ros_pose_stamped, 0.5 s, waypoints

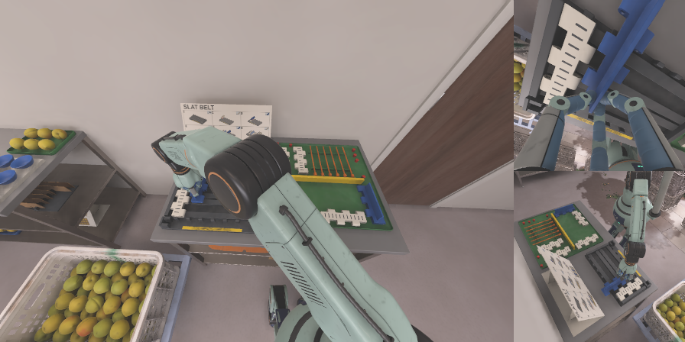R 400 480 890, 1 0 -100, -2 -100 0, 2, tips 0 -13 147, 6 3 145, -5 3 146. Base. Head 2 53. Camera 48 213 1498, 61 2 -79, 4 -100 0
pose: {position: {x: 0.3997, y: 0.4799, z: 0.8895}, orientation: {x: 1.000, y: -0.008, z: 0.005, w: 0.002}}
gripper: {position: 0.0016}
thumb: {thumb_x: 0.0000, thumb_y: -0.0129, thumb_z: 0.1470}
index: {index_x: 0.0064, index_y: 0.0032, index_z: 0.1448}
middle: {middle_x: -0.0054, middle_y: 0.0032, middle_z: 0.1458}
base: {forward: 0.0000, left: 0.0000, turn_left: 0.000}
head: {pan: 0.040, tilt: 0.919}

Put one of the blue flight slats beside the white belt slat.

pose: {position: {x: 0.3776, y: 0.4785, z: 0.8912}, orientation: {x: 0.999, y: -0.012, z: 0.029, w: -0.011}}
gripper: {position: 0.0039}
thumb: {thumb_x: 0.0000, thumb_y: 0.0071, thumb_z: 0.1350}
index: {index_x: -0.0016, index_y: -0.0108, index_z: 0.1368}
middle: {middle_x: 0.0038, middle_y: -0.0116, middle_z: 0.1359}
base: {forward: 0.0001, left: -0.0002, turn_left: 0.000}
